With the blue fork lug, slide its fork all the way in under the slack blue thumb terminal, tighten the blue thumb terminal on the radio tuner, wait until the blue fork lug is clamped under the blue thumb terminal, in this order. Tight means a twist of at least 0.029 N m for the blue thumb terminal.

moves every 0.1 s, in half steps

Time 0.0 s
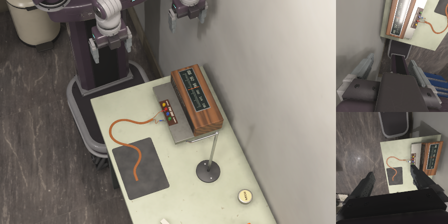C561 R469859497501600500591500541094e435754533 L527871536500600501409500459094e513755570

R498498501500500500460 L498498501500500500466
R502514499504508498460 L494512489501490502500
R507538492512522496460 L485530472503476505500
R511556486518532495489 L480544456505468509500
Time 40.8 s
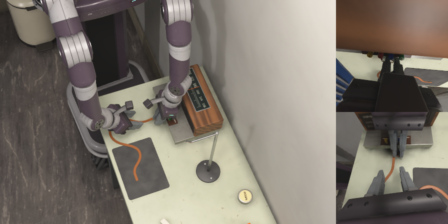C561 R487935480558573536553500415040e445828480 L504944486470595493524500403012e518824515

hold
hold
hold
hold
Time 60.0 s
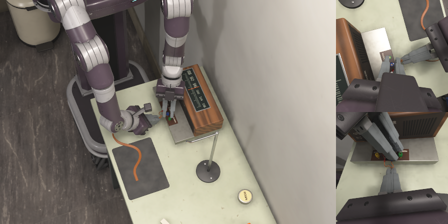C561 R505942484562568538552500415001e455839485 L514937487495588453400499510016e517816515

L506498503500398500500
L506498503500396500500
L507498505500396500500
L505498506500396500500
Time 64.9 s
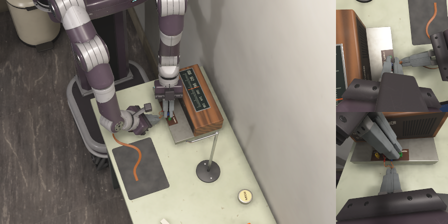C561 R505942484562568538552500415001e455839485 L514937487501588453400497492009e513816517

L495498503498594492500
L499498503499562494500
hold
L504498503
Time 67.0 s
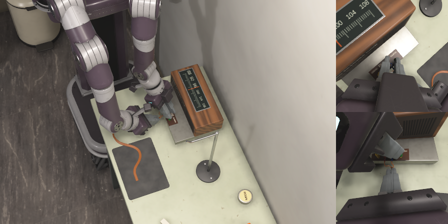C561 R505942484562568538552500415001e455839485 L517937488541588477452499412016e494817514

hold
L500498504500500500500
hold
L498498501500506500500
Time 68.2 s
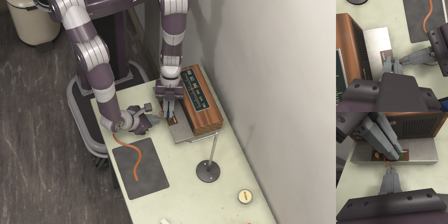C561 R505942484562568538552500415001e455839485 L513937487493588453401498510009e516817518

L496498502499560494500
L499498503499524494515
L501498502498504496507
hold
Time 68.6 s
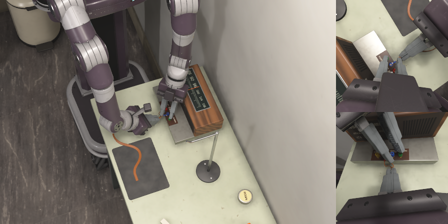C561 R504942484563568538552500414001e455839485 L512937487482588456407500537019e522817518

hold
L503498501500492500500
L502498499500460500500
L503498501500422500500
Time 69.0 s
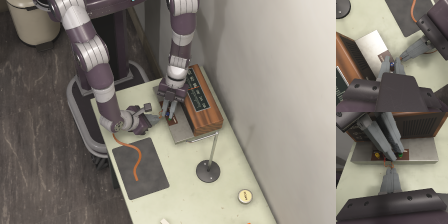C561 R505942484562568538552500415001e455839485 L513937487487588455403499526016e520816518

L505498502500402500500
L506498503500398500500
L507498505500396500500
L508498507500396500500
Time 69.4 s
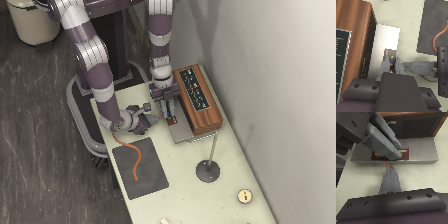C561 R505942484562568538552500415001e455839485 L515937487520588458410500457016e504817517

L506498508500398500500
L504498507500404500500
L501498506500438500500
L498500505500474500484
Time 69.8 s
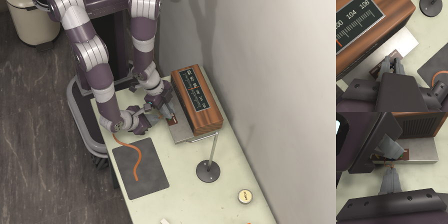C561 R505942484562568538552500415001e455839485 L517937488541588478452500412016e494817514

hold
hold
hold
L500498500500508500500
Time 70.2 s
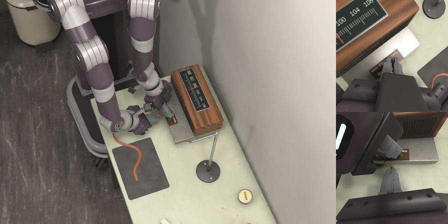C561 R505942484562568538552500415001e455839485 L517937489542588478454500411009e494818514

L499498498500540500500
L497498495500578500500
L495498496501598497500
L494498497503600496500
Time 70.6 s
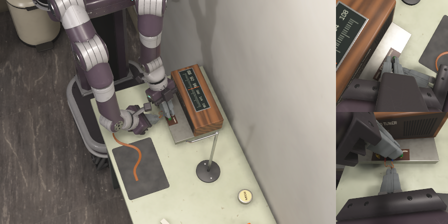C561 R505942484562568538552500415001e455839485 L516937488526588461419499442009e500817517

L494498497502600495500
L493498499502600495500
L493498499499600494500
L494498501499594494500
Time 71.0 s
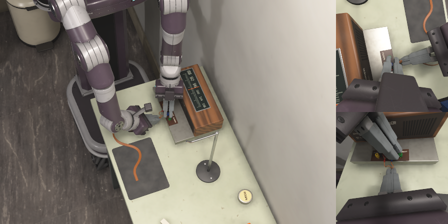C561 R505942484562568538552500415001e455839485 L513937487493588453401498510009e516817519

L496498502499560494500
L500498500499524494500
L500498500
hold
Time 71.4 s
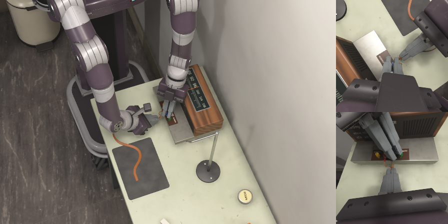C561 R504942484563568538552500414001e455839485 L513937487483589457407500537009e521817520

hold
hold
hold
hold
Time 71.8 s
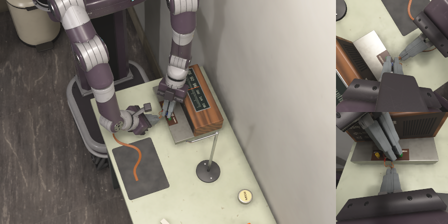C561 R505942484562568538552500415001e455839485 L513937487483588457407500537009e521817520

hold
hold
L500498500498500501514
L500498500498500501507
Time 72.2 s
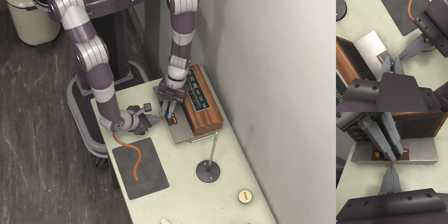C561 R505942484562568538552500415001e455839485 L513937487483588456407500537023e521817520

hold
hold
L499498503500480500500
L503498501500442500500
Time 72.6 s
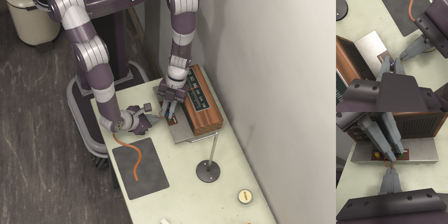C561 R505942484562568538552500415001e455839485 L513937487484588455405500532016e521817520

L507498501500412500500
L508498503500400500500
L507498505500398500500
L507498505500396500500
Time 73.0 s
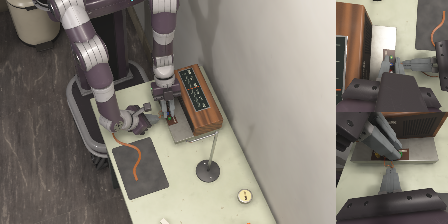C561 R505942484562568538552500415001e455839485 L515937487515588455405500467016e506817519

L506498508500396500500
L505498509500398500500
L502500508501416502500
L498500505501454502500
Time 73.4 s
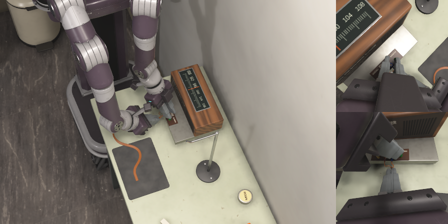C561 R505942484562568538552500415001e455839485 L517937488540588476448500414016e495817515

L500500504500486500485
L500498504
hold
hold
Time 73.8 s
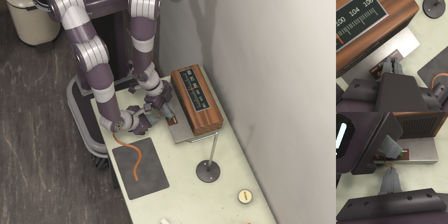C561 R505942484562568538552500415001e455839485 L517937489542588478454500411009e494818515

L500498500500518500500
L498496496499556498500
L495496496499588498500
L494496497501600497500
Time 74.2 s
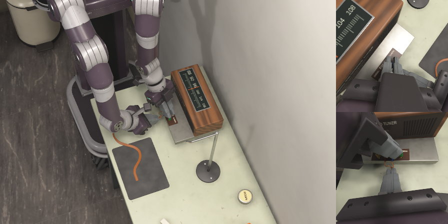C561 R505942484562568538552500415001e455839485 L516937488531588464426499433009e498817518

L494496497503600496500
L492496497503600494500
L491496500502600495500
L491496500500602496500
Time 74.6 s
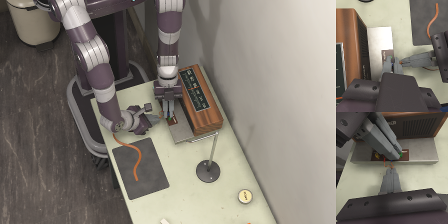C561 R505942484562568538552500415001e455839485 L514937487498588453400498499009e513817521

L495496503499582494500
L496496502499544494500
L499496503497514495514
L500496500499502498507
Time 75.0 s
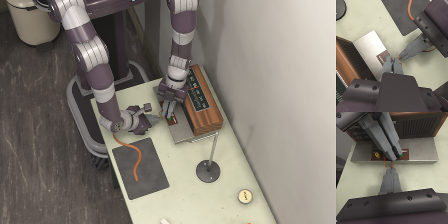C561 R505942484562568538552500414001e455839485 L512937487482588457407500537013e521817521

hold
hold
L502500499500480500500
L504500500498442501500
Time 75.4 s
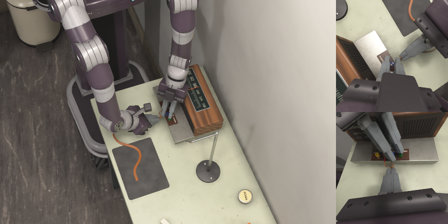C561 R505942484562568538552500415001e455839485 L513937487484588456405499532016e520817521

L505498502498412501500
L506498503500400500500
L507498505500398500500
L508498507500396500500
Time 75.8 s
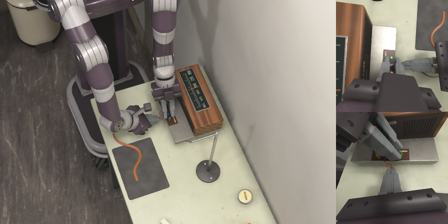C561 R505942484562568538552500415001e455839485 L515937487515588455406499467016e506817520

L508498507500396500500
L506498508500398500500
L503500510500416500500
L499500507503454501500
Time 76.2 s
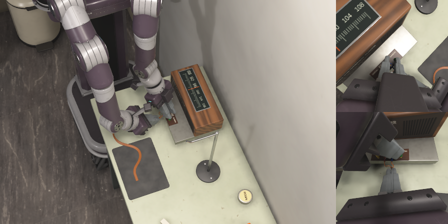C561 R505942484562568538552500415001e455839485 L517937488540588475448499415016e495818516

L500500504502484499484
L500498504500498500500
hold
hold
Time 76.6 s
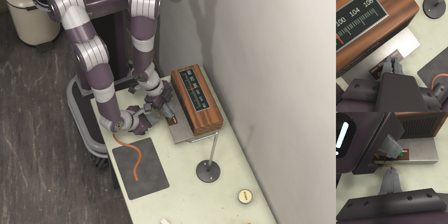C561 R505942484562568538552500415001e455839485 L517937489542588479454500411009e494818516

L498498501500520500500
L496498497499558498500
L495496496499588498500
L494496497502598499500
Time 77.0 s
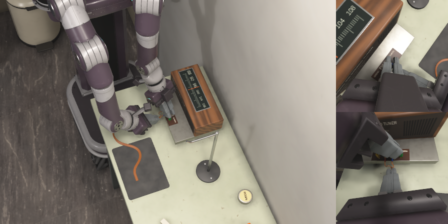C561 R505942484562568538552500415001e455839485 L516937488531588464426499433009e498818519

L492498497503600496500
L491498500502602495500
L491498500502602495500
L492498502501602493500
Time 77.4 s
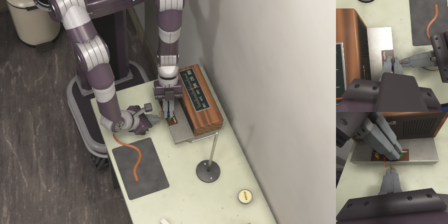C561 R505942484562568538552500415001e455839485 L514937487498588453400497499009e513817522

L493498504501584493500
L497498504499546494500
hold
hold
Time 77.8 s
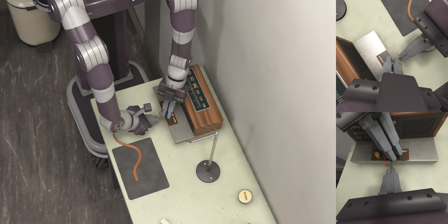C561 R505942484562568538552500414001e455839485 L512937487482588456407500537009e521817522

hold
hold
hold
L501498502500500500515
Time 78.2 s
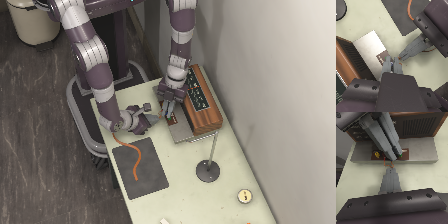C561 R505942484562568538552500415001e455839485 L512937487483588456407500537009e521817522

L501498502500500500507
hold
hold
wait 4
L496498502
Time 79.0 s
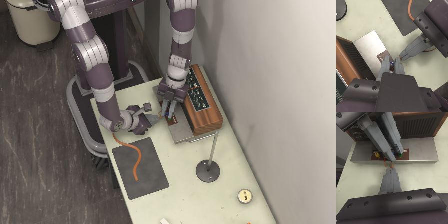C561 R505942484562568538552500415001e455839485 L513937487483588456407500537016e521817522

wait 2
L498498501
hold
L500498500500496500500
L503498501500476500500
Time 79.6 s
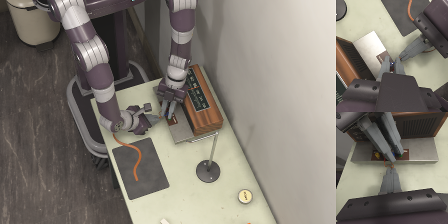C561 R505942484562568538552500415001e455839485 L512937487483588456407500536016e520817522

L503498501500456500500
L503498501500444500500
L503498501500446500500
L502498504500464500500
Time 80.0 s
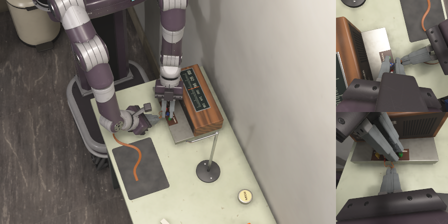C561 R505942484562568538552500415001e455839485 L513937487499588453400500502016e513817523

L502498504500486500485
hold
hold
hold
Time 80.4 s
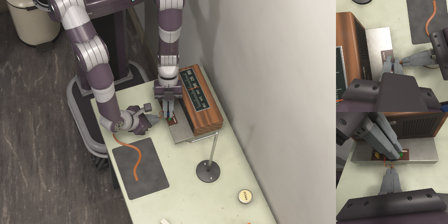C561 R505942484562568538552500415001e455839485 L514937487502588453400500496009e512817523

L496498502500502500500
L496498502500512500500
L496498502500522500500
L496498502499528498500
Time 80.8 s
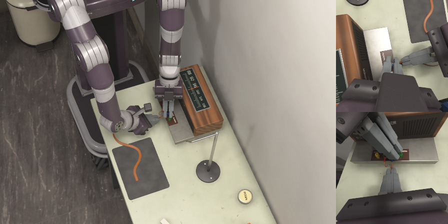C561 R505942484562568538552500415001e455839485 L514937487498588453400500504009e514817523

L496498502499528498500
L496498502499530498500
L496498502499528498500
L496498502499528498500
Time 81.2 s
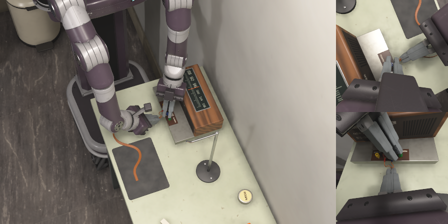C561 R505942484562568538552500415001e455839485 L513937487488588454403500525009e518817523

L496498502499526498500
L496498502499518498500
hold
hold
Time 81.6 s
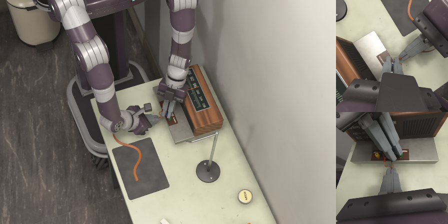C561 R505942484562568538552500415001e455839485 L512937487483588456407500537009e520817522

hold
L498498501500500500514
L498498501500500500506
hold
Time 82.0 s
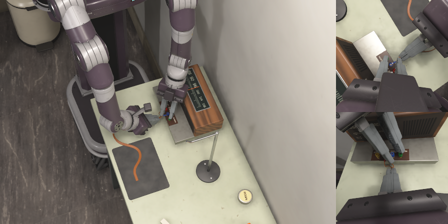C561 R505942484562568538552500415001e455839485 L512937487483588456407500537015e520817522

hold
hold
hold
L501498502500476500500
L503498501501452502500
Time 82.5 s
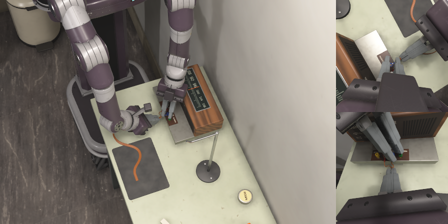C561 R505942484562568538552500415001e455839485 L513937487488588455404500527015e519817523

L503498501501442502500
L503498501500446500500
L502500504499466498500
L501500502499486498500
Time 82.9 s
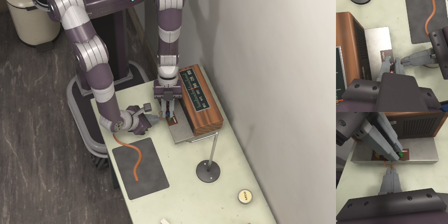C561 R505942484562568538552500415001e455839485 L513937487502588453400500497015e512817523

hold
hold
hold
L499496503500500500485
hold
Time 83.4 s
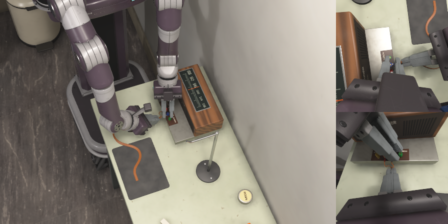C561 R505942484562568538552500415001e455839485 L514937487503588453400500495010e511817523

hold
hold
L496498502500508500500
L496498502500518500500
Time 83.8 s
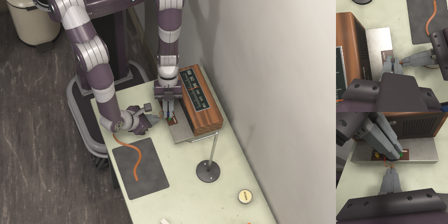C561 R505942484562568538552500415001e455839485 L514937487502588453400500497009e512817523

L496498502500520500500
L496498502
hold
hold
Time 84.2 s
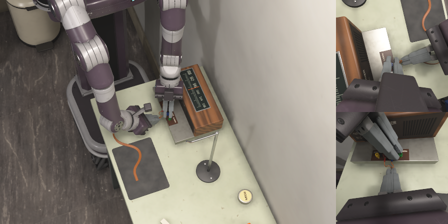C561 R505942484562568538552500415001e455839485 L514937487498588453400500506009e514817523

hold
L496498502500502500500
L496498502500512500500
L496498502500522500500
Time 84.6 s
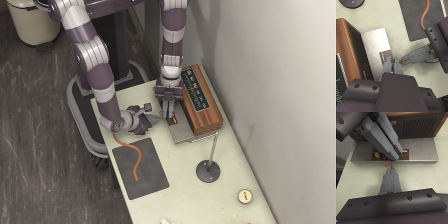C561 R505942484562568538552500415001e455839485 L513937487495588454401500511009e514817523

L496498502500516500500
hold
hold
hold
hold
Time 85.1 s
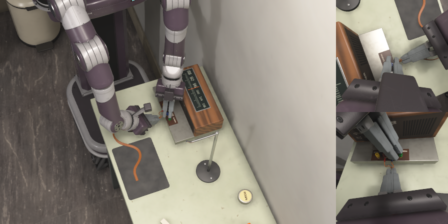C561 R505942484562568538552500415001e455839485 L513937487493588454401500516009e516817523

L496498502498512501500
L496498502500522500500
L496498502500518500500
hold
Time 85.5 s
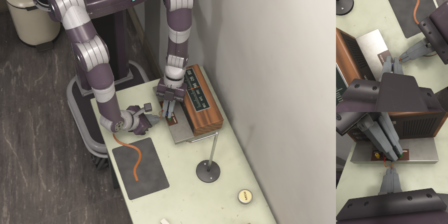C561 R505942484562568538552500415001e455839485 L513937487487588455404499526009e518817523

hold
hold
hold
hold
L496498502500512500500
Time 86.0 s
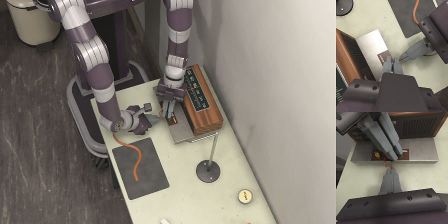C561 R505942484562568538552500415001e455839485 L513937487487588455404500527009e518817523

L496498502500522500500
L496498502499518498500
hold
hold
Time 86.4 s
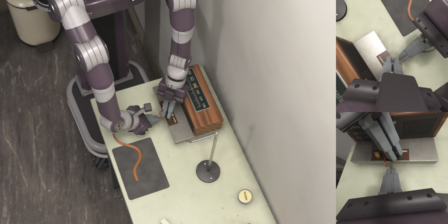C561 R505942484562568538552500415001e455839485 L512937487483588456407500537009e520817523

hold
L498498501500500500515
L498498501500500500507
L499498503500492500500
